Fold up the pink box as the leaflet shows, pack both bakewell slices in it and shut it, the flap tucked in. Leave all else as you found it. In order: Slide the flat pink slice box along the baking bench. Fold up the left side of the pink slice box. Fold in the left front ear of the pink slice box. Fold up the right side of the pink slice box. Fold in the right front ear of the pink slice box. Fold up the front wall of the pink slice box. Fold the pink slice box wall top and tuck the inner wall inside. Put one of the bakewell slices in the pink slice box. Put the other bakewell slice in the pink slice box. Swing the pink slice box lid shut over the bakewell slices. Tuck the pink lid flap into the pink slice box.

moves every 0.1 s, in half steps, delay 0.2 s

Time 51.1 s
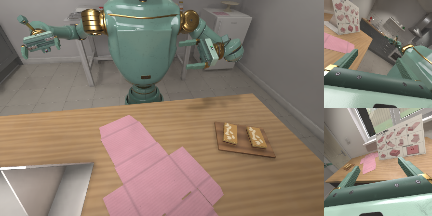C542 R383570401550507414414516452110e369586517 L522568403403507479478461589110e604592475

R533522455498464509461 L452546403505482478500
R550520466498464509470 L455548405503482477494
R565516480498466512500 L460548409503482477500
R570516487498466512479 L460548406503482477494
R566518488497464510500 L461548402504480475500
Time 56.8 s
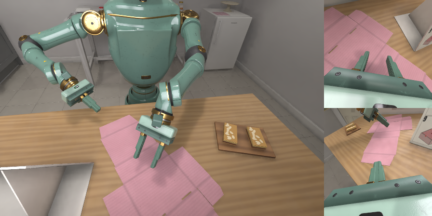C542 R445609364579545458452503412000e348581434 L490612310468574441412500547050e537571409

R533496501497496503500e516514477
R523496500499496502500e511508483
R514496501e506504489
hold
R502498501
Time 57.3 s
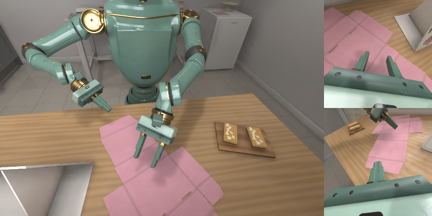C542 R454608364580546461456500410000e352584428 L491612310468574441412500547050e537571409

hold
hold
L501530506
L502558510
L502556510
L502536504
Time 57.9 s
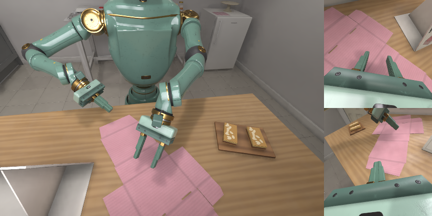C542 R454608364580546461456500410000e352584428 L491617311468574441412500547050e537574410

L500516503
L501508506
L502506535503508500500
L503506569503516500500
L507508593503520500500
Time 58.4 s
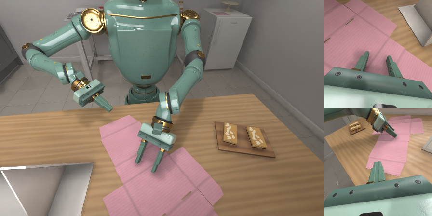C542 R454608364580546461456500410000e352584428 L491622312468574440412500547050e537577411

L507508600503520500500
L507508600503522500500
L507508600504522498500
L507508600504522498500
L506508602503522500500
